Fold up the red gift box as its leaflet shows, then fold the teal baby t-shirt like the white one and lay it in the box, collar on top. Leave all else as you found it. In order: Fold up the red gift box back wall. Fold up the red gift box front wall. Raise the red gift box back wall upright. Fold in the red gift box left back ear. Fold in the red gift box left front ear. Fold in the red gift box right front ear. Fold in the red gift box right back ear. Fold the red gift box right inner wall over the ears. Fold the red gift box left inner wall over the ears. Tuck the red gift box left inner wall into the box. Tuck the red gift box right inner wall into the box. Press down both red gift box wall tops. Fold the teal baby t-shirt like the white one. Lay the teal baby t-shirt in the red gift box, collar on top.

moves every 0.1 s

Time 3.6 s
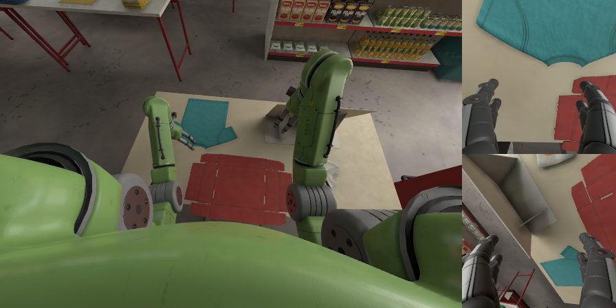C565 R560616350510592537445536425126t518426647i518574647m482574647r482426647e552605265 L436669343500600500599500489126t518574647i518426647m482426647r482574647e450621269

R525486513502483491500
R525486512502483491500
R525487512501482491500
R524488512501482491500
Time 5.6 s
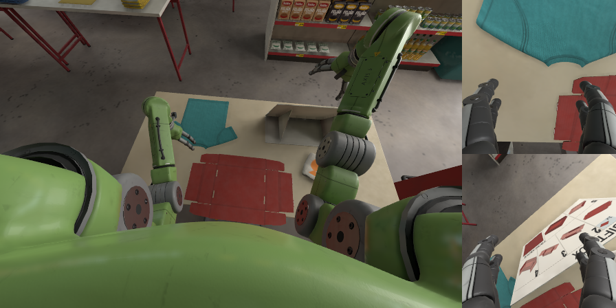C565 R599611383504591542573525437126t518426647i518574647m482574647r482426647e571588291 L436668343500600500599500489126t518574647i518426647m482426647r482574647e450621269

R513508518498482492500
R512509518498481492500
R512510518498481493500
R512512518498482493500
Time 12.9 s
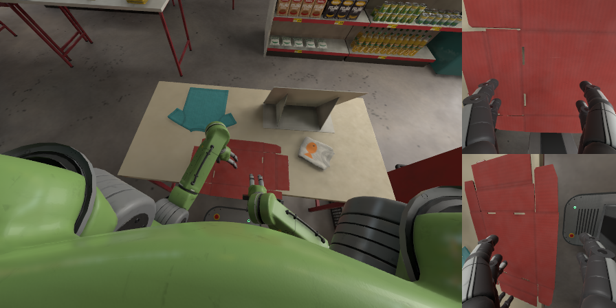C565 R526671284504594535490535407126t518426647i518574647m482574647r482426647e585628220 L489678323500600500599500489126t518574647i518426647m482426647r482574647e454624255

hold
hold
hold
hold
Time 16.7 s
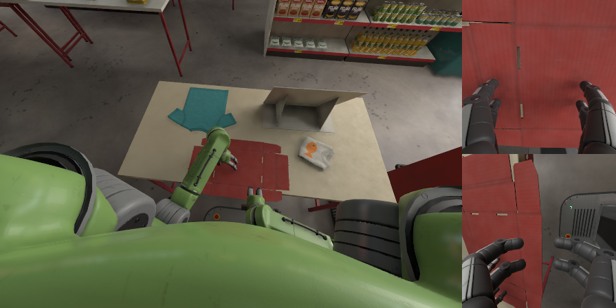C565 R525678276504594534490535407042t518471631i518529631m482529631r482471631e593627226 L489688324500600500599500489126t518574647i518426647m482426647r482574647e454627255

L499503499
L500503499
L500504499
L500504500
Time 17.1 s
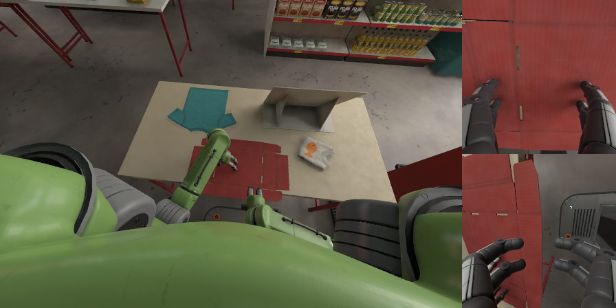C565 R525678276504594534490535407042t518471631i518529631m482529631r482471631e593627226 L489689324500600500599500489126t518574647i518426647m482426647r482574647e454627255

L499504500
L499504500
L499505500
hold
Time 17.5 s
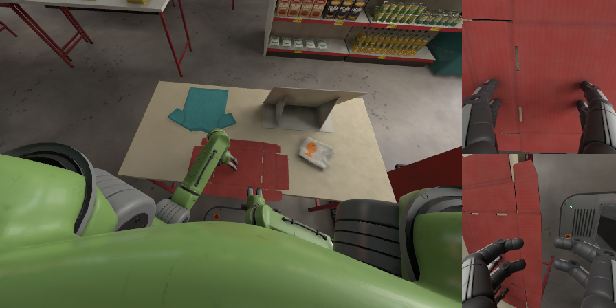C565 R525678276504594534490535407042t518471631i518529631m482529631r482471631e593628227 L489690324500600500599500489126t518574646i518426646m482425646r482575646e454627256

hold
hold
R500507502501501500500
R500513503503501499500 L499505499
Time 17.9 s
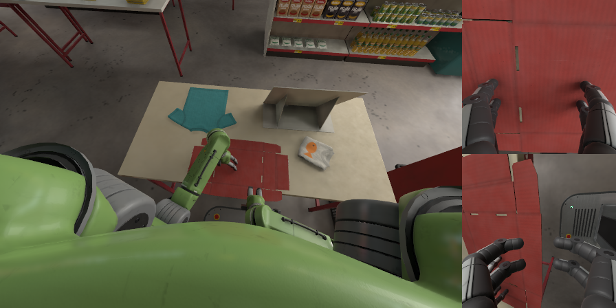C565 R525680276504593535489536407042t518471631i518529631m482529631r482471631e594628227 L489690324500600500599500489126t518574646i518426646m482425646r482575646e454627256

R500517503504500499500
R500516504505499500500 Lm500501501r500499501
R501516506505500500500 Li500501501
R500515507505500499500
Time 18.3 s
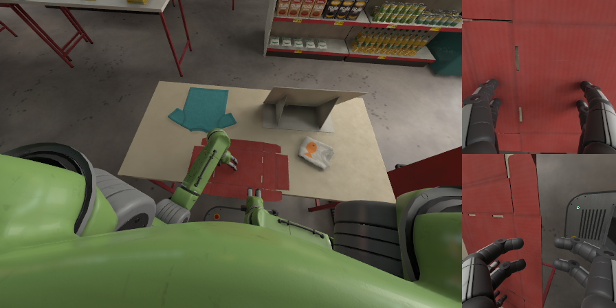C565 R525687278505591542490542410042t518471631i518529631m482529631r482471631e595628229 L489690324500600500599500489126t518574646i518425647m482425647r482574647e454627256

R500514508505500499500 Lt500499500
R501514509505500500500 L499504500i500502500m500502500r500499500
R501514510504500500500
R501513511 Lt500499501r500498500
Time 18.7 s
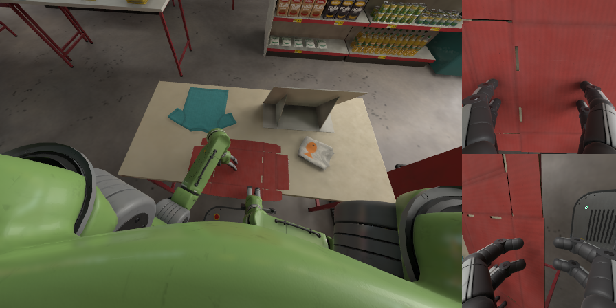C565 R526693282505588547490548413042t518471631i518529631m482529631r482471631e595629229 L489690324500600500599500489126t518574646i518426646m482426646r482575646e454627256

R501510512
R501506514 L499504499i500502501m500502501
R501503516 L499505499t501499501
R502501516
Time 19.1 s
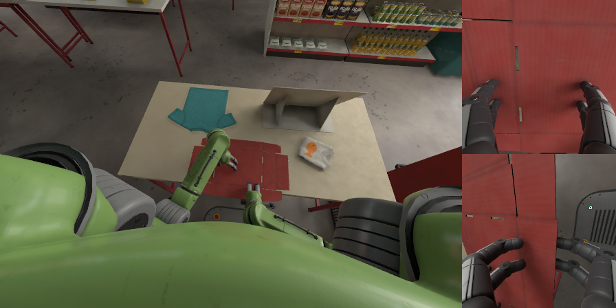C565 R526695288506588547490547413042t518471631i518529631m482529631r482471631e591631223 L489690324500600500599500489126t518574647i518426646m482425646r482574646e454627256

R501498511 Lr500498501
R500496505
R499494501499500500500
R500493500498500500500 Lt500498500m500503501
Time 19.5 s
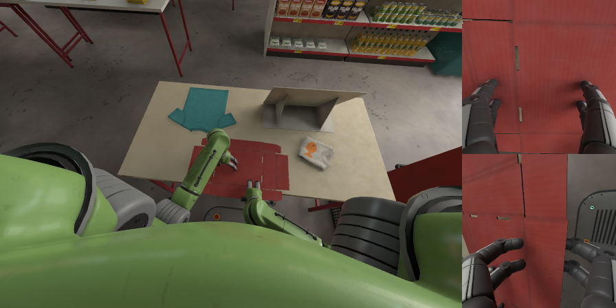C565 R526694290505588546490547412042t518471631i518529631m482529631r482471631e588631221 L489690324500600500599500489126t519574647i518426646m482426646r482574646e454627256

R500491501497500501500
R500491501496500501500 Li500502502
R500490502496500500500 Lm500503502
R499490502496500500500 Li500503502r500497502
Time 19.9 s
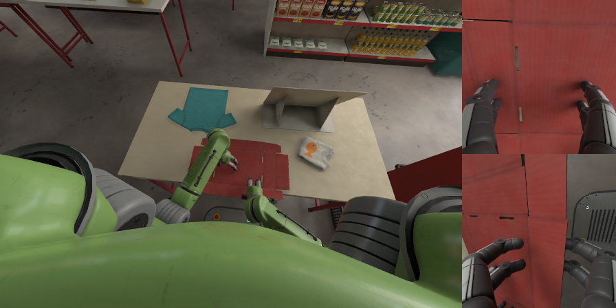C565 R527690290505591542490543410044t518471631i518531632m482531632r482471631e585631218 L489690324501600500599500489126t519574646i518426647m482426647r482574646e454627256

R499490503497500500500 L499505499i500503501
R500490504497500501500i500498498m500497498
R500490505496500501500i500497498 L499506499
R500490505496500501500i500496498m500495497 L499505499i500502500
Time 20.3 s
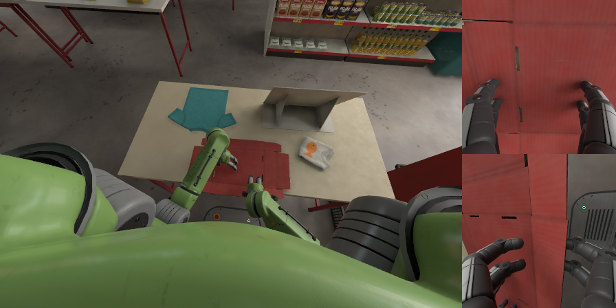C565 R527687292504592538490538408045t518471631i518532631m482532632r482471631e582632216 L489689325501600500599499489126t519574646i518426647m482426647r482575647e454627256

R499491506496500500500
R499491507496500500500i500495498m500494497 L499505498
R499492508496500500500m500494497 Lm500502500r500496501
R500492509496501501500i500494498m500493497 Lr500495501
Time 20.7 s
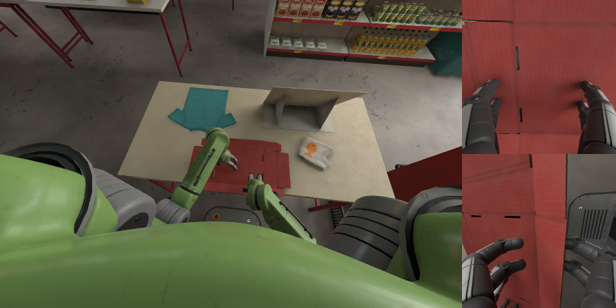C565 R527685294504594533490534406044t518471631i518531631m482532631r482471631e577633216 L489689325502600500599498490126t519574646i518427647m482426647r482575646e454627256

R499493510496501501500i500494498m500493497
R499493510496500500500m500493497 Li500499500
R499495510496500500500i500495498m500493497 Lt499498501r500495502
R500495511496500501500i500495498m500493497
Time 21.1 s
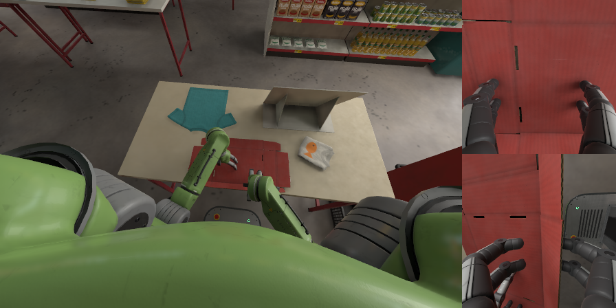C565 R527683297503596528490528405042t518471631i518529630m482530630r482471631e571634217 L489689325501600500599499490126t519573647i518426647m482426646r482574646e454627256

R500496511496501501500
R499496510497501500500m500493498 Lr500495502
R499498507m500493498
R499498504499500500500 Lt499499500i500501500
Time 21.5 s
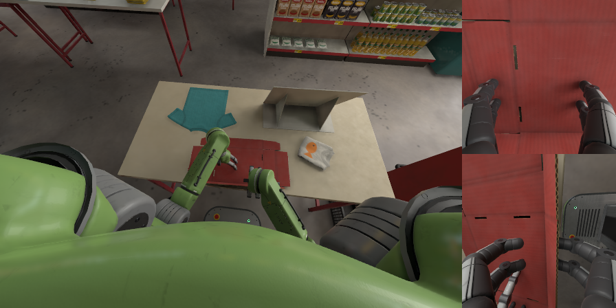C565 R528682299503597525489525404041t518471631i518528630m482529630r482471631e566635220 L489689325501600501599499490126t519573647i518426647m482426646r482574646e454627255

Lr500496502
Ri500497499m500494499 L499505497t499500500
L499506497
L499507497
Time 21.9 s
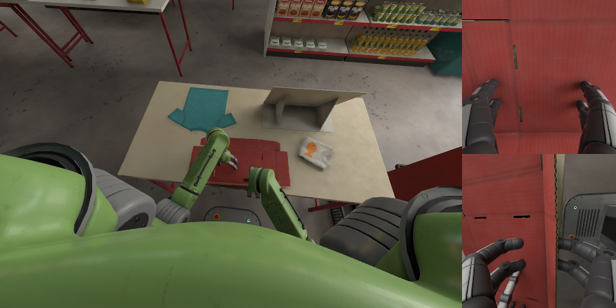C565 R528682299503597525490525404041t518471631i518528630m482529631r482471631e566635220 L489689325501600500599499490126t518574647i518426646m482426646r482574647e454627256

Ri500498500 L499509497
L498509497m500503501
L498509497m500503502
L498510497
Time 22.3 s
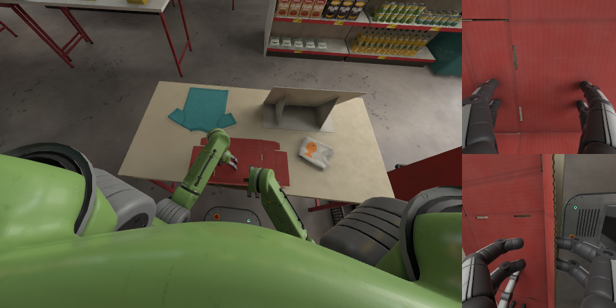C565 R528682300503597525490525404041t518471631i518528631m482529631r482471631e566635220 L489690325500600501599500490126t518574647i518426646m482426646r482574647e454627256

L498511497r500495502
Ri500498499
Ri500499499 Lt499500500
Rm500495497 Li500502501
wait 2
R500500504499500500500i500499500 Lm500504501
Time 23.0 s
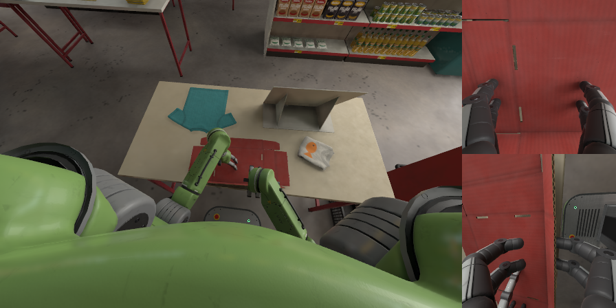C565 R528682300503597525490525404041t518471631i518529630m482529631r482471631e566635220 L489690325500600501599500490126t518574647i518426646m482425647r482574647e454627257

R500500507498499500500
R501500508498498500500
R501501508498498500500i500499500 L498511497
R502502509498499500500 Lt500500501m500505502
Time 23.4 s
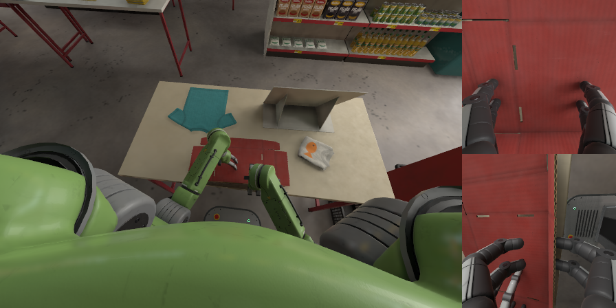C565 R528682302502597522492522403042t518471631i518529630m482528630r482471631e564636222 L489690326500600501599500490126t518574646i518426646m482425646r482574647e455627257

R502502509 Li500502501
R502503509499499500500m500496499
R502503508499499500500
R503504509i500499500m500497500 Li500502501
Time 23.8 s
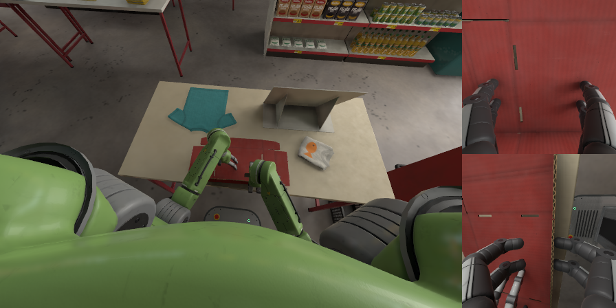C565 R529683305501598521493521403042t518471631i518529630m482528629r482471631e561637224 L489690326500600501599500490126t518574647i518426647m482426646r482574647e455627257

R503504509498500500500i500499500
R502504508i500500501m500497501 Lt500500499
R502504508i500500501m500497501
R502505508499500499500i500499500 Lm500505502r500494502
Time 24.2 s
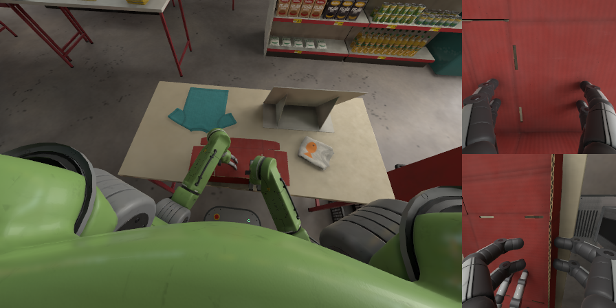C565 R529683307501598519493519402042t518471631i518529631m482529630r482471631e559637226 L489690326500600501599500490126t518574646i518426647m482426646r482574646e455627257

R501506509i500499500 Lm500505503
R501506508i500499499
R501505508499500500500m500497501
hold
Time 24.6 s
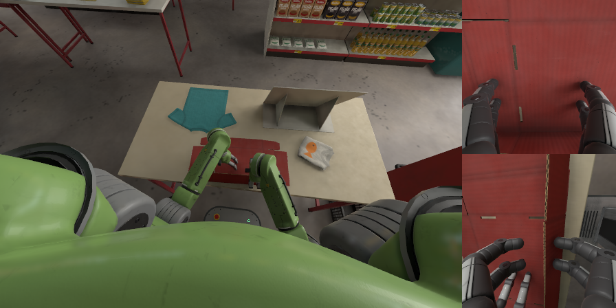C565 R529684310501598518493518402042t518471631i518530631m482529630r482471631e558638229 L489690326500600501599500490126t518574646i518426647m482426647r482574646e455627257

hold
Lr500494503
hold
R501503501 Lt500499501
R502499496501500499500 Lm500505501
R503496490502499499500i500499500
